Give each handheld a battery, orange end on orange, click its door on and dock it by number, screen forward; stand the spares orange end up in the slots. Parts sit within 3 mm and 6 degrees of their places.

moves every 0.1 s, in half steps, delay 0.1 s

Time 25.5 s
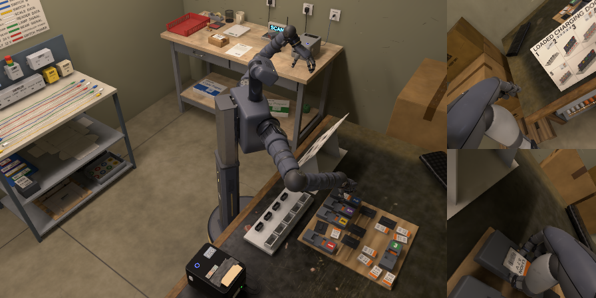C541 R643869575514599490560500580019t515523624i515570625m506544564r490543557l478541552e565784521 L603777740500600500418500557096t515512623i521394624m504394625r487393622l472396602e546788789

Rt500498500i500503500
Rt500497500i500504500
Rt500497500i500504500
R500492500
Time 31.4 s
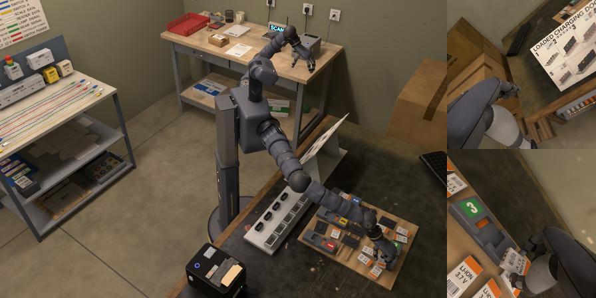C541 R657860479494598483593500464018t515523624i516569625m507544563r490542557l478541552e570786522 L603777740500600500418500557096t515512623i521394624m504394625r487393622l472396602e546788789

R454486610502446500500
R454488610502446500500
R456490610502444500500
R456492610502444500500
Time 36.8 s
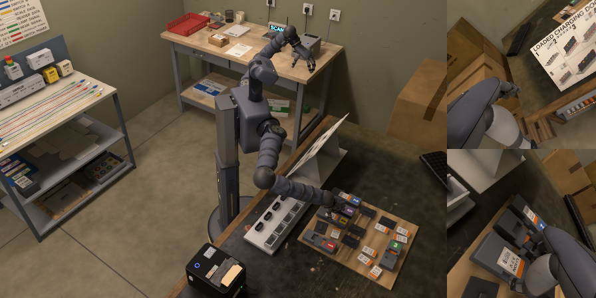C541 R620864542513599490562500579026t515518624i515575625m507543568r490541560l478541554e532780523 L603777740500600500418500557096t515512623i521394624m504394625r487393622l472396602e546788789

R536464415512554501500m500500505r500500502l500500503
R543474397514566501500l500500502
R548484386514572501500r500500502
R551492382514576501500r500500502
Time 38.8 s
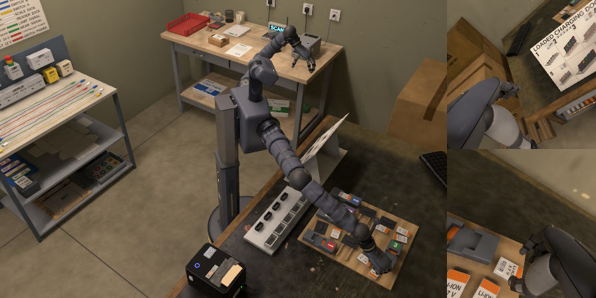C541 R652863468509599510572500430026t515518624i515575625m507543574r490540566l479540559e570783522 L603777740500600500418500557096t515512623i521394624m504394625r487393622l472396602e546788789

R500536500
R500536500
R500530500t500504500i500496500
R498522502t500505500i500495500
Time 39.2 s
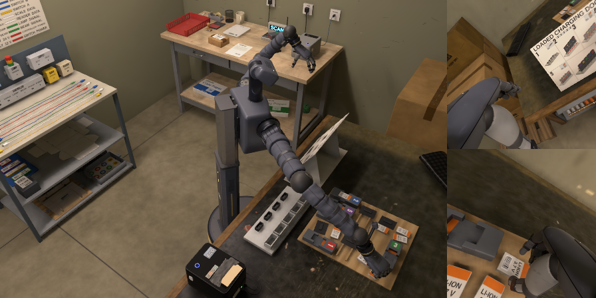C541 R652870468509599510572500430025t515518624i515575625m507543574r490540566l479540559e571787523 L603777740500600500418500557096t515512623i521394624m504394625r487393622l472396602e546788789

R498512500i500495500
R500506500t500504500i500495500
Rt500501500i500497500
Rt501507499i501492498m500500499r500500498l500500499
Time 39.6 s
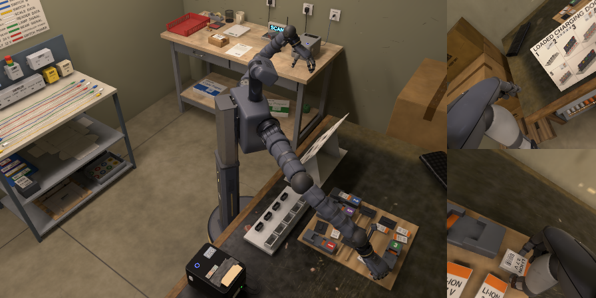C541 R652872468510599510572500430019t515522624i515570625m507543574r490540566l479540559e572789523 L603777740500600500418500557096t515512623i521394624m504394625r487393622l472396602e546788789

Rt501513497i502487496m500500497r500500497l500500497
Rt501515496i502485496r500500497
Rt501516496i502485496m500500497r500500497l501500498
Rm500500497r500500497l501501498
Rt502515497m500500497r500500497l501501498
Rm500500497r500500497l500500498
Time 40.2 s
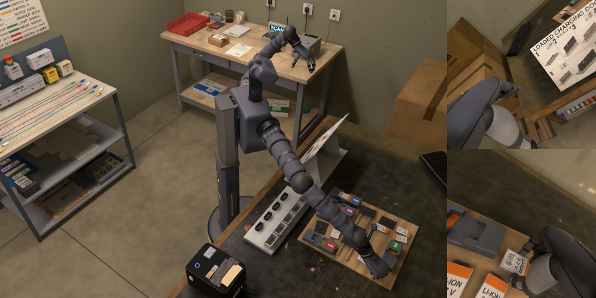C541 R652873468509599510572500430018t515523624i515569625m507543570r490540562l479540556e572789523 L603777740500600500418500557096t515512623i521394624m504394625r487393622l472396602e546788789

Rm500500497r500501497l500500498
R500498500
R500492500m500500497r500501498l500501498
R500484502
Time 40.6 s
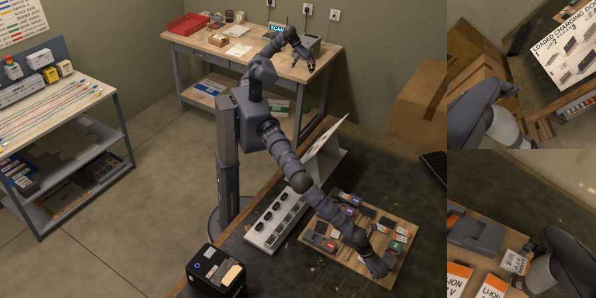C541 R652873468509599510572500430018t515523624i515569625m507543566r490541558l479540553e572789523 L603777740500600500418500557096t515512623i521394624m504394625r487393622l472396602e546788789

R499470514500494500500
R497458530500486500500m500501499r500501499l500501499
R495454554500474500500
R493456576500462500500
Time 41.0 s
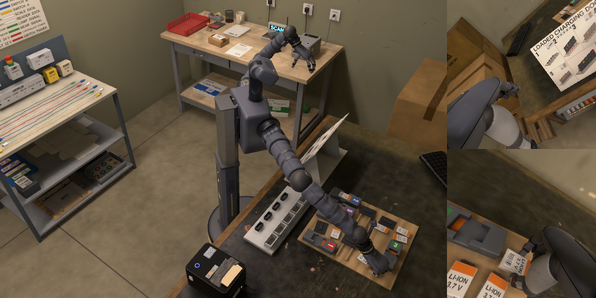C541 R651867471509599510575500434018t515523624i515569625m507544564r490541557l478541551e570784522 L603777740500600500418500557096t515512623i521394624m504394625r487393622l472396602e546788789

R491464596500452500500m500501499r499501499
R492472608500446500500
R492480614502442500500
R492484614502442500500
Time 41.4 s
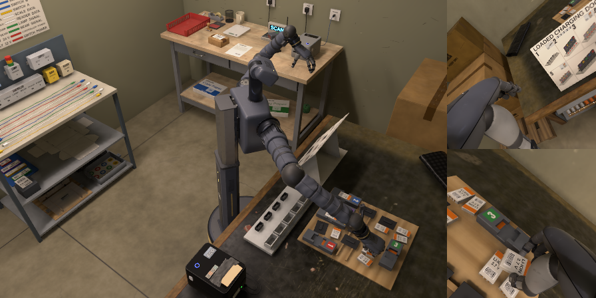C541 R650859490505599512592500461018t515523624i515569625m507545563r490542556l478542551e560775522 L603777740500600500418500557096t515512623i521394624m504394625r487393622l472396602e546788789

R492486616502442500500
R491488618502442500500
R491490618502440502500
R491492618502440502500e502508498
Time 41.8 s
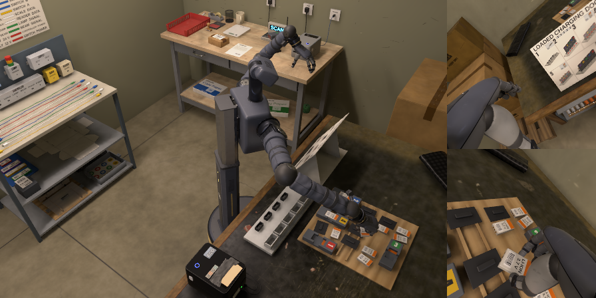C541 R648856515500599513600500502019t515523624i515569625m507545563r490542556l478542551e554775522 L603777740500600500418500557096t515512623i521394624m504394625r487393622l472396602e546788789

R493494618502442500500
R494496616502442500500t500516497r500501500
R492498616502442500500
R492502614502442500500
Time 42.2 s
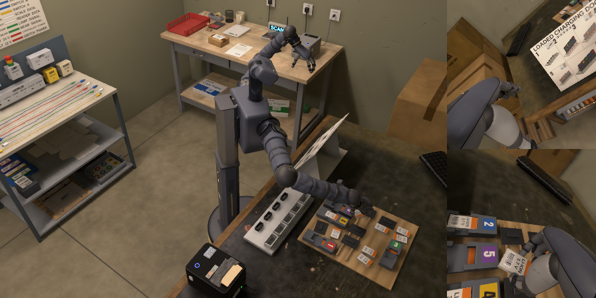C541 R645855539494599511590501544019t515523624i515569625m507545563r490542556l478542551e555777521 L603777740500600500418500557096t515512623i521394624m504394625r487393622l472396602e546788789

R493506602500450500500
R494510586500458502500
R494508562500470502500
R497504538502482500500
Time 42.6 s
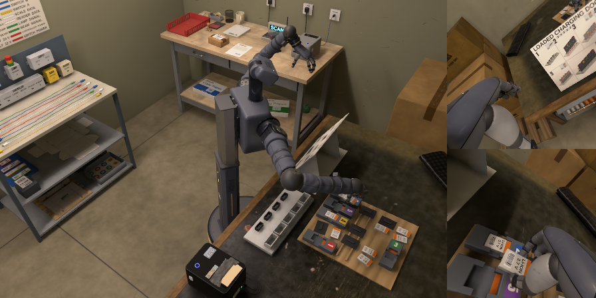C541 R644856561490599508567501574018t514523624i515569625m507545563r490543556l478542551e562783521 L603777740500600500418500557096t515512623i521394624m504394625r487393622l472396602e546788789

R497500516502492500500
R498500504
hold
hold
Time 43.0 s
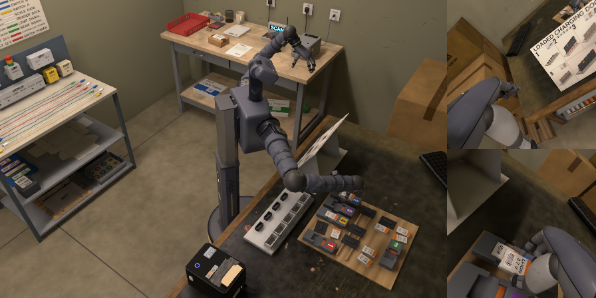C541 R643857566489599508561501579018t514523624i515569625m507545563r490543556l478542551e564784521 L603777740500600500418500557096t515512623i521394624m504394625r487393622l472396602e546788789

R492504495496500500500
R481506490488500499500
R467510483480498500500
R458514480476498502500
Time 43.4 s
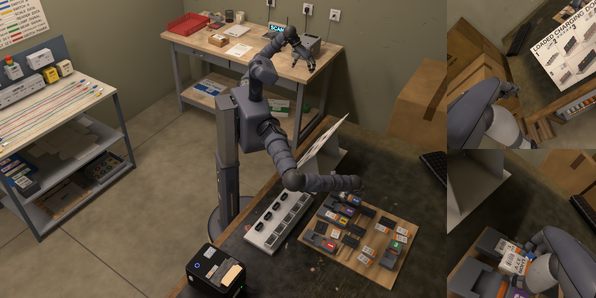C541 R640858564489599502561505579018t514523624i515569625m507545563r490543556l478542551e563783521 L603777740500600500418500557096t515512623i521394624m504394625r487393622l472396602e546788789

R460518480476500500500
R465518485480500500500
R479516490488500501500
R492512495
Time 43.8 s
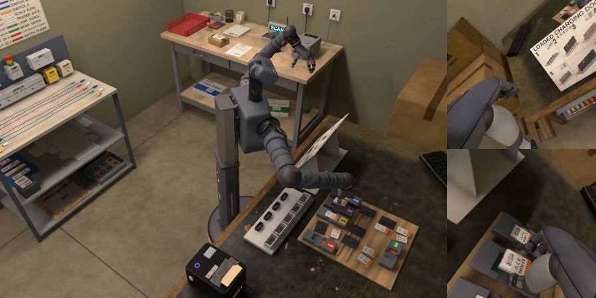C541 R632862560488598486560518578018t514523624i515569625m507545563r490543556l478542551e558778521 L603777740500600500418500557096t515512623i521394624m504394625r487393622l472396602e546788789

R498514498
R500516500
R498512502502500502500
R498506504505500507500
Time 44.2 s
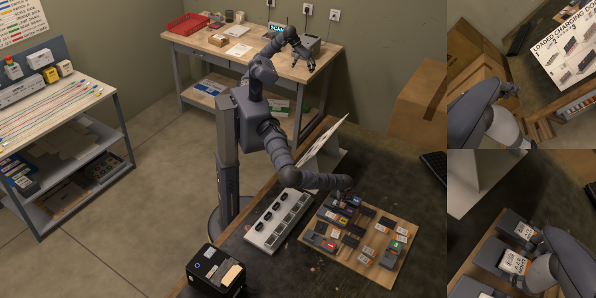C541 R632865559488598486560519578018t514523624i515569625m507545563r490543556l478542551e559778521 L603777740500600500418500557096t515512623i521394624m504394625r487393622l472396602e546788789

R500504500509502513500
R504506498513504517500
R504504500511504513500t502516496i502486497
R504502502508502503500
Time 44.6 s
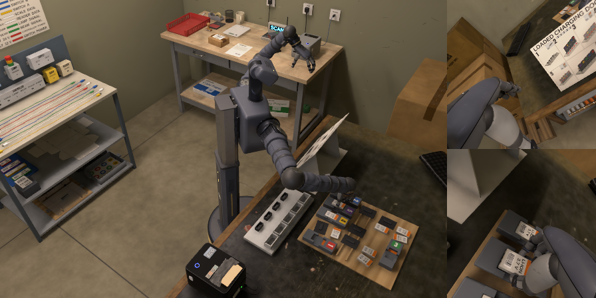C541 R632866560479597493560519578018t514523624i515569625m507545563r490543556l478542551e561780521 L603777740500600500418500557096t515512623i521394624m504394625r487393622l472396602e546788789

R500504500513500493500
R496506498517500485500
R496510496517500485500
R496512496513500489500
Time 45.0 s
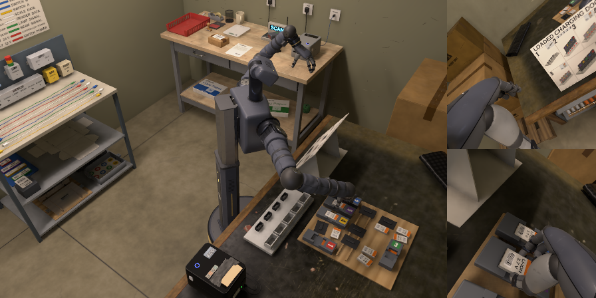C541 R632867560484599503561507579018t515524624i515570625m507545563r490543556l478542551e560781521 L603777740500600500418500557096t515512623i521394624m504394625r487393622l472396602e546788789

R498510496
R500504498502500498500
hold
hold
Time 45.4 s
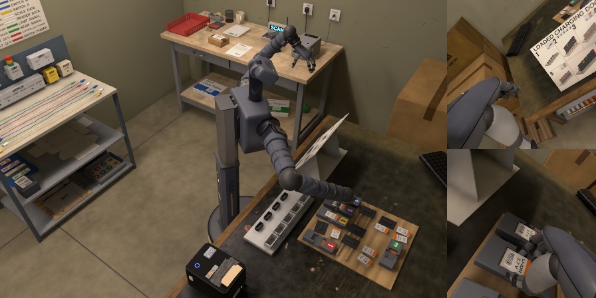C541 R632869559488599507561502579018t515524624i515570625m507545563r490543556l478542551e559781521 L603777740500600500418500557096t515512623i521394624m504394625r487393622l472396602e546788789

hold
R500502500t501511497i502488497
R500502500502500502500t500504499i500496499
Rt500499500i500501500
Rt500498500i500503500
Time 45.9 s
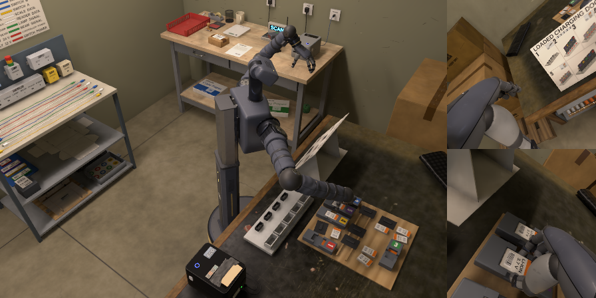C541 R632869560487599508561502579019t515523624i515570625m507545563r490543556l478542551e559781521 L603777740500600500418500557096t515512623i521394624m504394625r487393622l472396602e546788789

Rt500497500i500503500
R500498500t500496500i500504500
R500490500m500499505r500498503l501498502
R500482498498502500500m500499506r500497504l500499503
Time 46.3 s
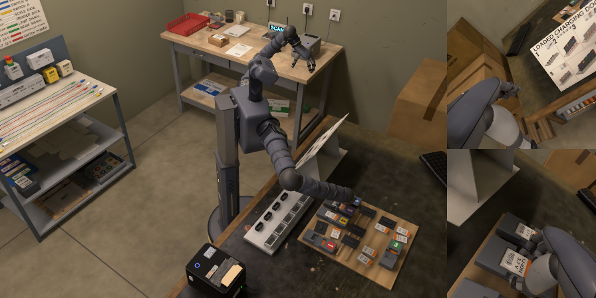C541 R632869560487599508561502579024t515520624i515574625m507545563r490543556l478542551e560782521 L603777740500600500418500557096t515512623i521394624m504394625r487393622l472396602e546788789

R503470490495508506500m500500506r500500505l501498506
R508464481495518514500m499500506r500500503l500499503
R515464463492532525500m499500505r500500502l501498503
R523470448489544535500m500499504r500500502l501499503
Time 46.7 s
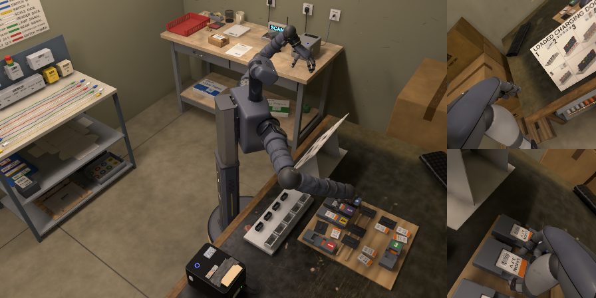C541 R633863557483598507566506575026t515518624i515575625m507544570r490541561l479540556e558779521 L603777740500600500418500557096t515512623i521394624m504394625r487393622l472396602e546788789

R528478436486556541500m500500502r500500502
R528486432484562543500m500500501r500500502
R526490434480568538500r500500502l500500501
R524494438479570532500
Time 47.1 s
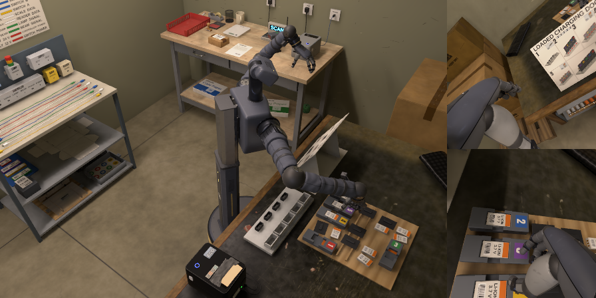C541 R637858545459591509583534544026t515518624i515576625m506544574r490541564l479539559e563780522 L603777740500600500418500557096t515512623i521394624m504394625r487393622l472396602e546788789

R520496440475570528500r500500501
R520498440474572524500r500499501
R519500441474572520500
R517500443474572516500
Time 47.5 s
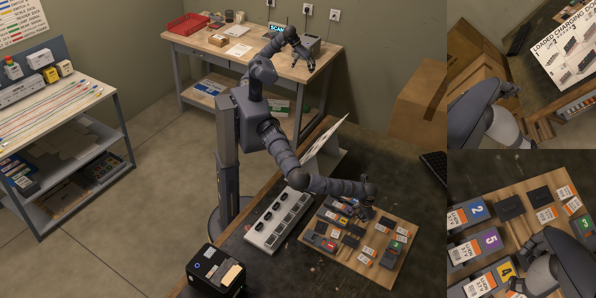C541 R641857532447583520583555491026t515518624i515576625m506544574r490541565l479539559e569784522 L603777740500600500418500557096t515512623i521394624m504394625r487393622l472396602e546788789

R515502445473574512500
R513502447469574507500
R513500449470574503500
R514500453470574501500
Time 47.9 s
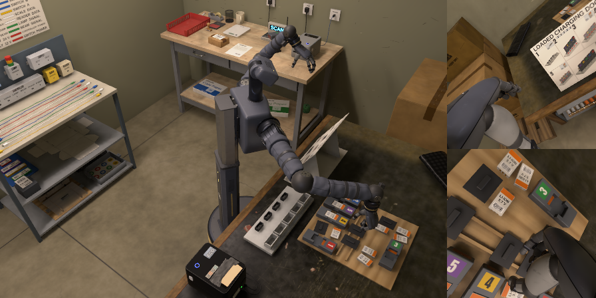C541 R645857520454583531559555440026t515518624i515576625m506544574r490540566l479539559e573788523 L603777740500600500418500557096t515512623i521394624m504394625r487393622l472396602e546788789

R512502453468574501500
R512506455466572499500
R512508457466570493500
R510508459465570491500
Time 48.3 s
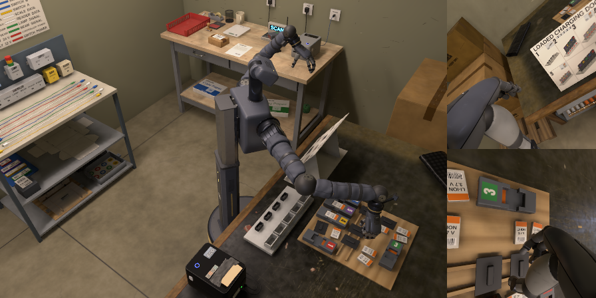C541 R648858510472591532516537408026t515518624i515576625m506544574r490540566l479539559e577794524 L603777740500600500418500557096t515512623i521394624m504394625r487393622l472396602e546788789

R510508459463570489500
R512512461463570489500
R511512465467564489500
R509510471471554491500
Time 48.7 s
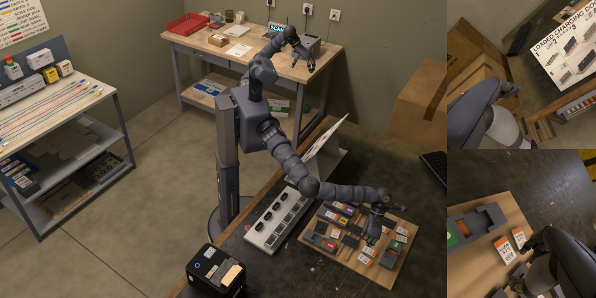C541 R651860500492598516468513406026t515518624i515576625m506544574r490540566l479539559e583801527 L603777740500600500418500557096t515512623i521394624m504394625r487393622l472396602e546788789

R506506478478538494500
R505504488486522497500
R503500494494510499500
R500500498498504500500
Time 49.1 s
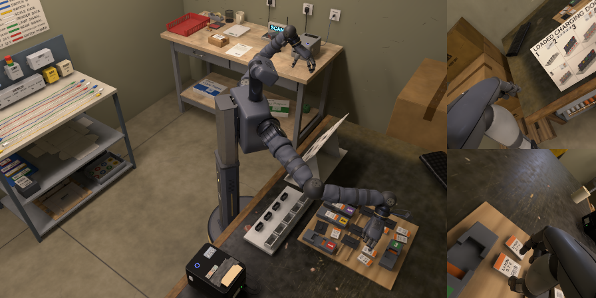C541 R653861495500600501442501419026t515518624i515576625m506544574r490540566l479539559e589807530 L603777740500600500418500557096t515512623i521394624m504394625r487393622l472396602e546788789

hold
hold
R498510502
R496520502
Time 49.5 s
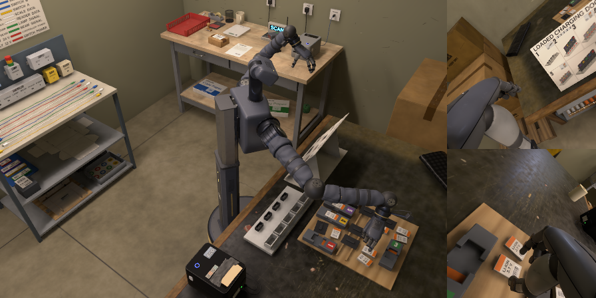C541 R653861495500600500440500420026t515518624i515576625m506544574r490540566l479539559e589807531 L603777740500600500418500557096t515512623i521394624m504394625r487393622l472396602e546788789

R496530502
R498536502
R498536502
R498532500t500504500i500496500
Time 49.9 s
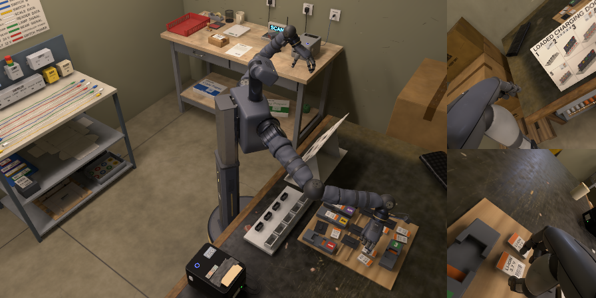C541 R652867495500600500441500420026t515518624i515576625m506544574r490540566l479539559e589809531 L603777740500600500418500557096t515512623i521394624m504394625r487393622l472396602e546788789

R500522500t500505500i500495500
R500512500i500495500
Rt500504500i500495500
R500502500t500501500i500495500
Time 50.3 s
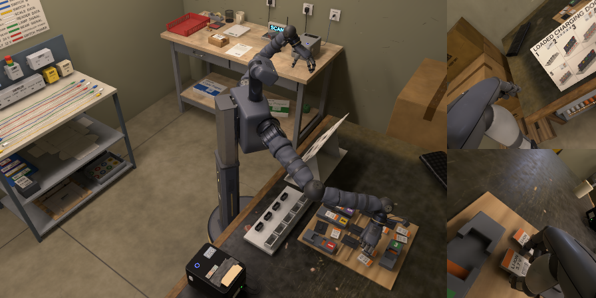C541 R652872495500600500441500420020t515522624i515572625m506544574r490540566l479539559e589811532 L603777740500600500418500557096t515512623i521394624m504394625r487393622l472396602e546788789

Rt500502500i500497500
Rt501508498i501492498m500500498r500500498l500501499
Rt501515496i502486496m500500497r500500497l501500497
Rt501516496i502485496m500500497r500500497l501500497
Ri502485496m500500497r500500497l501501497
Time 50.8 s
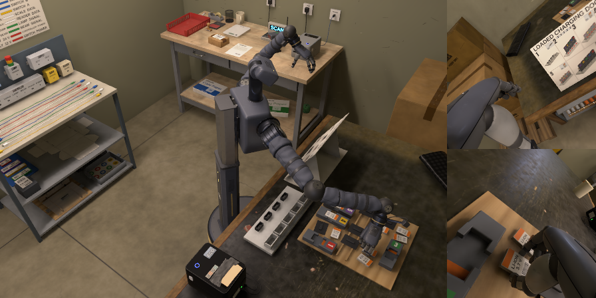C541 R652873495500600500441500420018t515524624i515569625m506544572r490540564l479539557e590811532 L603777740500600500418500557096t515512623i521394624m504394625r487393622l472396602e546788789

Rm500500497r500500497l501500497
Rm500500497r500500497l500500498
Rm500500497r500500497l500500498
R498498500
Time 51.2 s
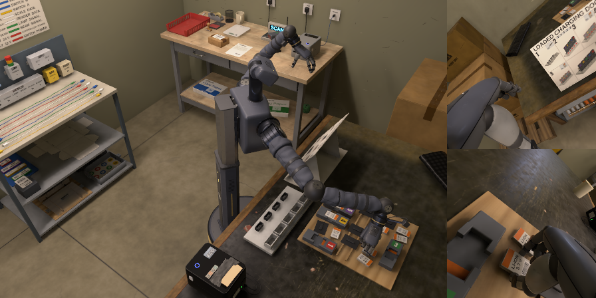C541 R652873495500600500441500420018t515524624i515569625m506544568r490540560l479539554e590811532 L603777740500600500418500557096t515512623i521394624m504394625r487393622l472396602e546788789

R498490500m500500497r500501498l500501498
R496480502
R482462504
R461450509m500501498r500501498l500501499
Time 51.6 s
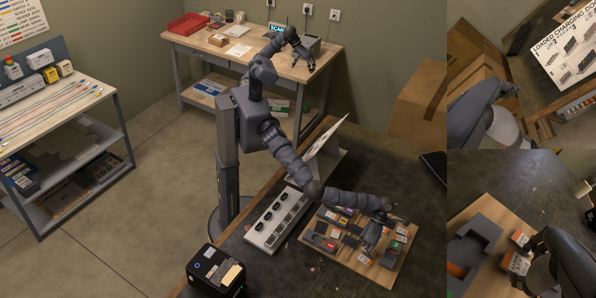C541 R652870496500600500441500420018t515524624i515569625m506544565r490541558l479540552e589810531 L603777740500600500418500557096t515512623i521394624m504394625r487393622l472396602e546788789

R434448516500500498500
R409454524
R389464528r499502499l500501499e420362477
R381476533
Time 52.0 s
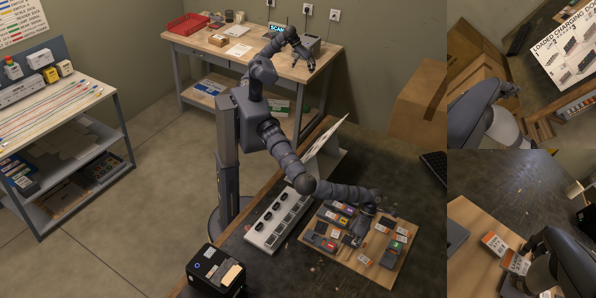C541 R636860499501600499441500419018t515524624i515569625m506545563r490542556l478541551e576793524 L603777740500600500418500557096t515512623i521394624m504394625r487393622l472396602e546788789

R375488533
R375494533
R385502530
R401508525
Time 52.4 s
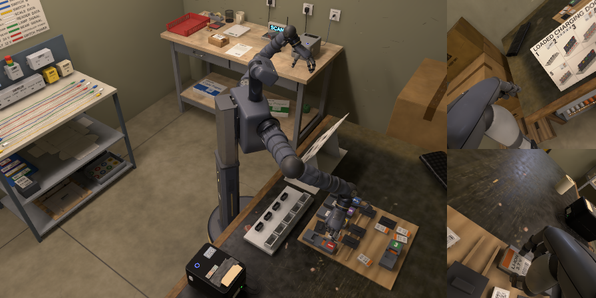C541 R611858506501600499441500419018t515524624i515569625m506545563r490543556l478542551e560767524 L603777740500600500418500557096t515512623i521394624m504394625r487393622l472396602e546788789

R430510518
R457508510502502502500
R482504504
hold
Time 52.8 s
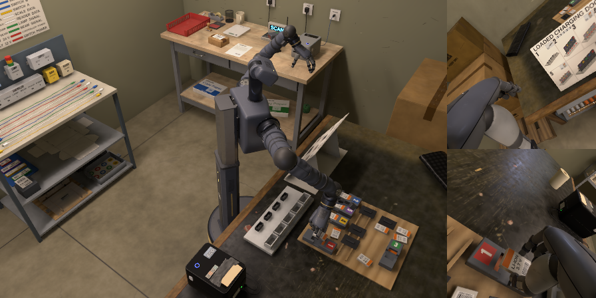C541 R597860509501600500440500420018t515524624i515569625m506545563r490543556l478542551e553758527 L603777740500600500418500557096t515512623i521394624m504394625r487393622l472396602e546788789

hold
hold
R498500498510500501500
R498504496520500500500
